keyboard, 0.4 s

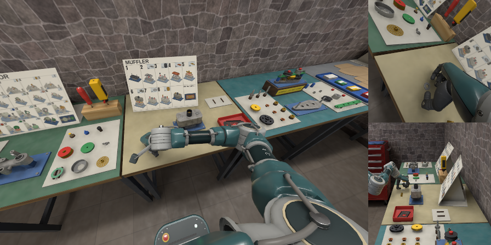R -162 541 293, -1 100 0, -71 -1 71, 21, tips 17 22 106, 17 72 108, 7 43 74, -10 40 66, -22 39 59. Base. Head -16 49. Camera 548, 0 75 66, 100 0 0

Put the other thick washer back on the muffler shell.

> f10 x6 thumb 0 2 0 index 0 -1 0 middle -1 0 -1 ring 0 -1 -1
